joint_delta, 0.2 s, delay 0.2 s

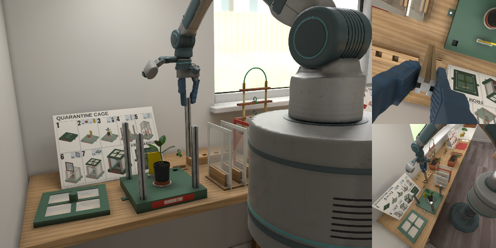R joints -31 46 84 -1 50 7, 578 327 300, 1 -1 -100, -41 91 -1, 19. Torso joints 344. Base. Camera -646 294 477, 98 3 -21, 2 -100 -3

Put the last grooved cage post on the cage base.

R432501536506462555481 B500500500
